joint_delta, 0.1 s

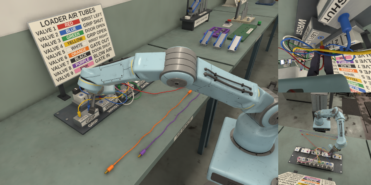R joints -44 55 -40 70 -22 60 62, 706 169 939, 36 -49 -79, 81 59 0, 11. Torso joints 470. Base. Camera 160 735 1472, 42 -71 -57, -87 -49 -3

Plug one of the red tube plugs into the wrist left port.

R499506498498497503500489 B500500500
